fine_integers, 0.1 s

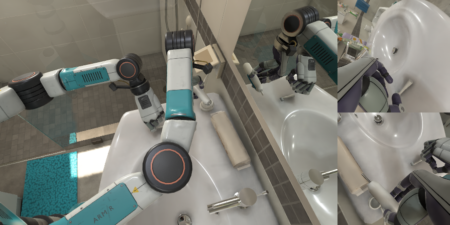R 669 -277 1027, 58 -36 -73, -72 21 -67, 24, tips 15 27 121, 21 66 123, 4 66 123, -13 63 120, -28 63 108. L 528 -184 950, 21 -20 -96, 71 71 0, 9, tips 18 -28 104, 17 -68 105, 6 -36 87, -9 -31 78, -18 -32 70. Camera 262 -408 1633, 41 25 -88, 51 -86 -1
66906,-27750,102667,-15348,22028,-9718,2369,1484,2732,12140,2077,6622,12308,364,6581,12260,-1262,6282,11984,-2796,6329,10811,52826,-18426,94972,10943,26495,-1555,939,1780,-2773,10379,1750,-6804,10487,644,-3622,8656,-867,-3116,7846,-1821,-3188,7034

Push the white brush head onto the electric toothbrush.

66662,-27898,102732,-15333,22022,-9717,909,1483,4362,11628,2106,5658,12072,392,6012,12062,-1223,5929,11890,-2792,6346,10806,51898,-19000,92532,10821,26817,-1429,943,1706,-2700,10407,1701,-6817,10482,558,-3667,8658,-880,-3146,7748,-1765,-3205,7093
